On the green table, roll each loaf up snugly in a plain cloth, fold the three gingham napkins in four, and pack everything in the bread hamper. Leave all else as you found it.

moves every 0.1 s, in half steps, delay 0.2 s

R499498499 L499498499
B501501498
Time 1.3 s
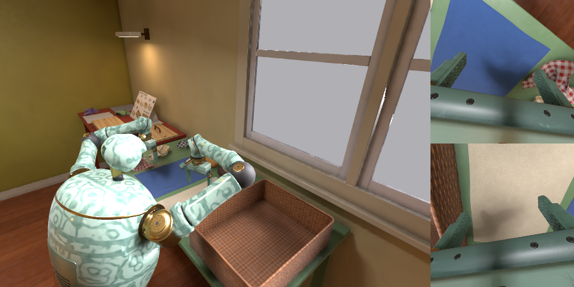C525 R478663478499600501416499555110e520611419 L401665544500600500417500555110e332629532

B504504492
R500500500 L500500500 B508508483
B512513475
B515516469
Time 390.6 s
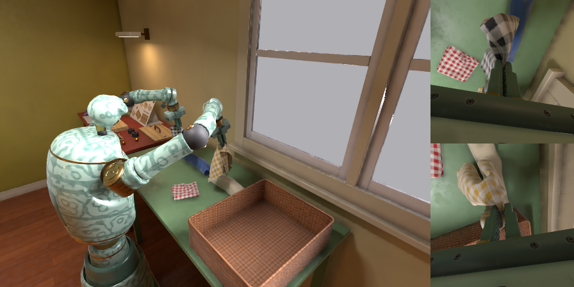C525 R510628516525595519576469557009e480583438 L448628570519597515577476558003e368587589

B500436500
B501435500
B501434499
B500435499
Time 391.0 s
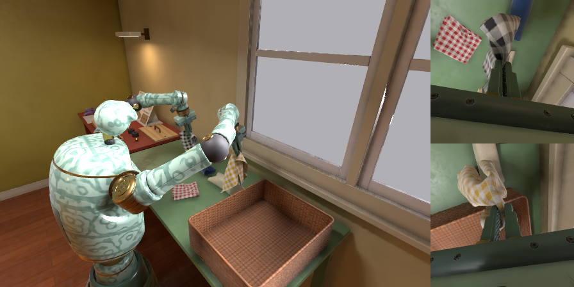C525 R527628494525595519576469557009e496583416 L465628547519597515578475558003e385587567

B500436500
B500437500
B500439499
B501442499
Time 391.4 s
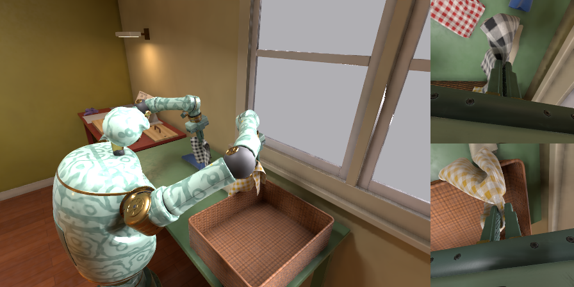C525 R544628471525595519576469557009e514583393 L482628524519597515578475558003e402587545

B501444500
B500447500
B500451500
B500455500
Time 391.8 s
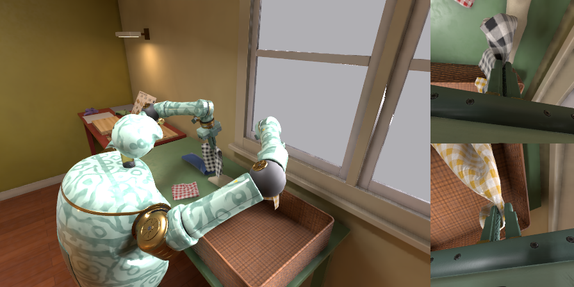C525 R560629451525595519576469557009e529583372 L498629504519597515578476558003e418587524

B500460500
B500464499
B501468499
B501474500
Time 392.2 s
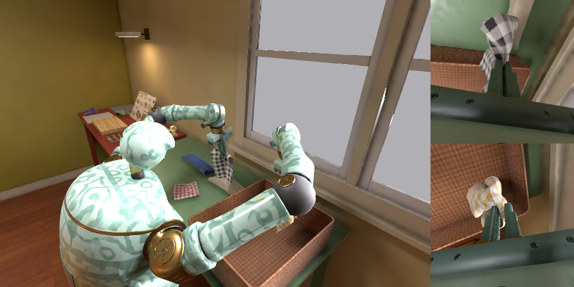C525 R571629435525595519576469557009e541583356 L509628489519597515578476558003e430587508

B500479500
B500485500
B500490500
hold
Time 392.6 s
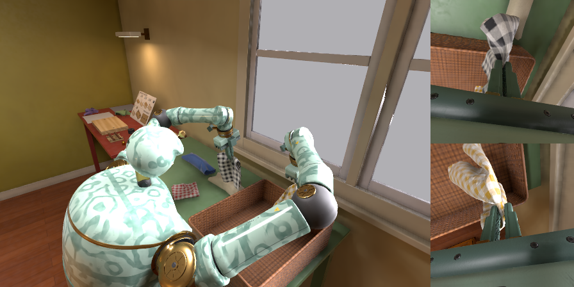C525 R578629426525595519576469557009e548583347 L516629480519597515578476558003e437587499

hold
hold
hold
hold
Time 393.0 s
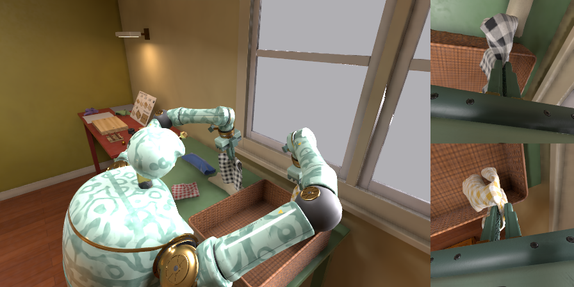C525 R579629425525595519576469557009e550583344 L517628479519597515578476558003e439587497

hold
hold
hold
hold
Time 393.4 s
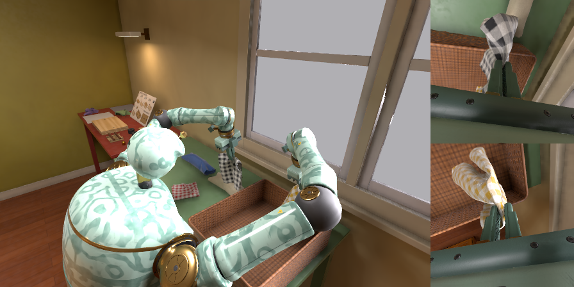C525 R579629425525595519576469557009e550583345 L517628479519597515578476558003e439587497

hold
hold
hold
hold
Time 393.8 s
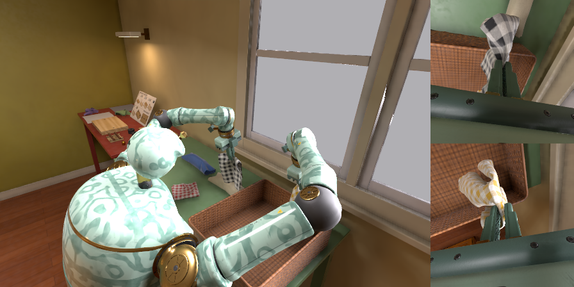C525 R579629425525595519576469557009e550583345 L517628479520597515578476558003e439587497

hold
hold
hold
hold
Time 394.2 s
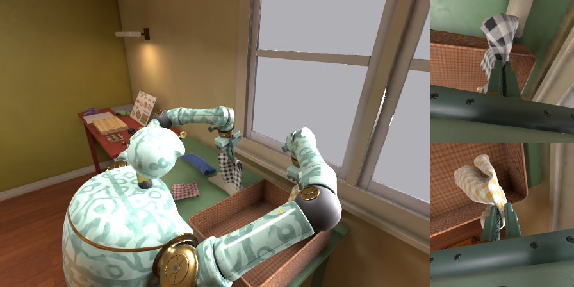C525 R579629425525595519576469557009e550583345 L517628479520597515578476558003e439587497

hold
hold
hold
hold
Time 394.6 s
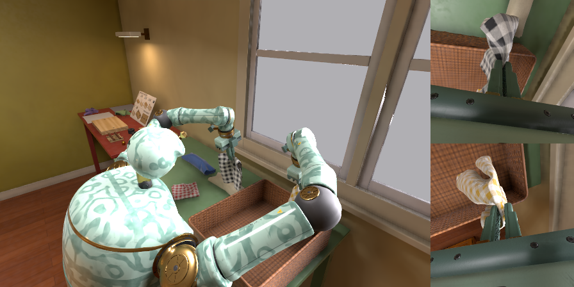C525 R579629425525595519576469557009e550583345 L517628479520597515578476558003e439587497

hold
hold
hold
hold
